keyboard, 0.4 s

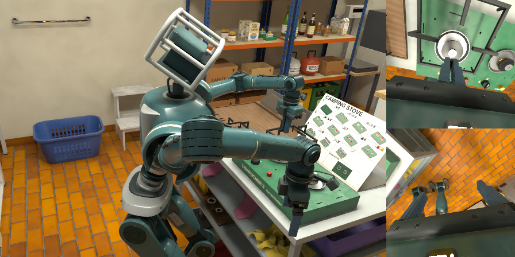R 291 626 727, 0 100 0, -11 0 -99, 110. L 421 647 1301, -1 100 0, 43 1 -90, 6. Base. Camera 1662, 2 45 89, 100 -4 0

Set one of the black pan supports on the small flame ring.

L> d16 s93 e1 x6
